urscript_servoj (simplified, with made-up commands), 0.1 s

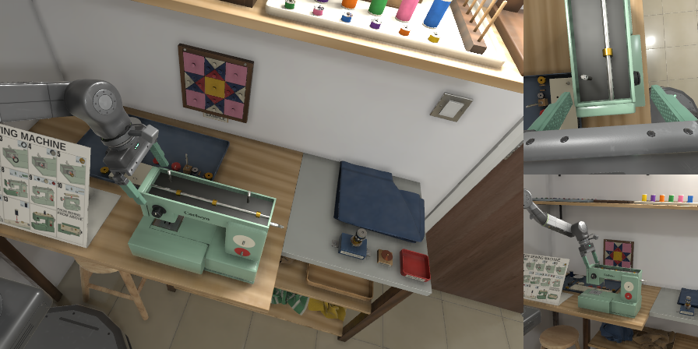R joints 27 20 93 -24 58 -106, 407 -334 269, -1 -38 -93, -100 1 0, 110. Torso joints 441. Base. Camera -12 -622 892, 64 5 -77, 22 -97 12
servoj([0.4795, 0.3550, 1.6258, -0.4105, 1.0191, -1.8451])
rq_move(1)
set_torso([0.441])
set_base([0.000, 0.000, 0.0000])

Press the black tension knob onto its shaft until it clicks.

servoj([0.4913, 0.3776, 1.6403, -0.4189, 0.9800, -1.8389])
